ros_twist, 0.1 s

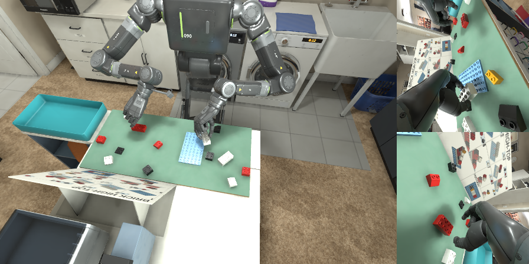R 425 -226 83, -1 -49 -87, 100 -2 0, 30, tips 15 16 124, 15 78 125, 6 43 75, -10 40 66, -21 39 60. L 445 103 65, 49 23 -84, -42 91 1, 15, tips 15 -27 124, 15 -68 125, 6 -45 63, -10 -43 56, -22 -42 51. Base. Camera 930 170 781, -57 -11 -81, -18 98 -1

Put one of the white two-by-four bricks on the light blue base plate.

right_twist: {linear: {x: 0.000, y: 0.000, z: 0.000}, angular: {x: 0.00, y: 0.00, z: 0.00}}
right_gripper: {position: 0.030}
right_thumb: {thumb_x: 0.000, thumb_y: 0.000, thumb_z: 0.000}
right_index: {index_x: 0.000, index_y: 0.000, index_z: 0.000}
right_middle: {middle_x: 0.000, middle_y: 0.000, middle_z: 0.000}
right_ring: {ring_x: 0.000, ring_y: 0.000, ring_z: 0.000}
right_little: {little_x: 0.000, little_y: 0.000, little_z: 0.000}
left_twist: {linear: {x: 0.007, y: -0.066, z: -0.004}, angular: {x: -0.05, y: 0.01, z: -0.73}}
left_gripper: {position: 0.000}
left_thumb: {thumb_x: 0.000, thumb_y: 0.000, thumb_z: 0.000}
left_index: {index_x: 0.000, index_y: 0.000, index_z: 0.000}
left_middle: {middle_x: 0.000, middle_y: 0.000, middle_z: 0.000}
left_ring: {ring_x: 0.000, ring_y: 0.000, ring_z: 0.000}
left_little: {little_x: 0.000, little_y: 0.000, little_z: 0.000}
cmd_vel: {linear: {x: 0.000, y: 0.000}, angular: {z: 0.00}}
